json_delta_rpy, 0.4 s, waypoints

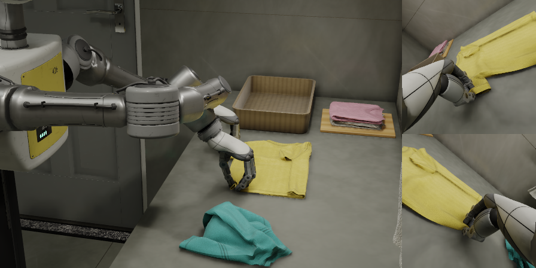R 596 75 16, 3 0 -100, 100 0 3, 7, tips 16 37 134, 25 61 135, 7 59 135, -11 57 131. L 526 283 17, 2 1 -100, -91 -41 -3, 4, tips 17 -39 134, 25 -61 135, 7 -58 135, -11 -58 131. Base. Camera 798 -1297 726, -20 90 -38, 98 21 0

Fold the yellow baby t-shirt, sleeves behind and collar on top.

{"right": {"position": {"x": 2.1, "y": 0.1, "z": -1.9}, "rotation": {"roll": 0.0, "pitch": 0.1, "yaw": 0.0}, "grip": 0.00, "thumb": {"thumb_x": 1.3, "thumb_y": 6.7, "thumb_z": 0.2}, "index": {"index_x": 0.0, "index_y": -6.7, "index_z": 0.1}, "middle": {"middle_x": 0.0, "middle_y": -6.2, "middle_z": 0.1}, "ring": {"ring_x": 0.0, "ring_y": -5.0, "ring_z": 0.0}}, "left": {"position": {"x": 2.5, "y": 1.3, "z": -1.1}, "grip": 0.01, "thumb": {"thumb_x": 1.1, "thumb_y": -6.2, "thumb_z": 0.1}, "index": {"index_x": 0.0, "index_y": 6.7, "index_z": 0.1}, "middle": {"middle_x": 0.0, "middle_y": 6.2, "middle_z": 0.1}, "ring": {"ring_x": 0.0, "ring_y": 6.5, "ring_z": 0.0}}}
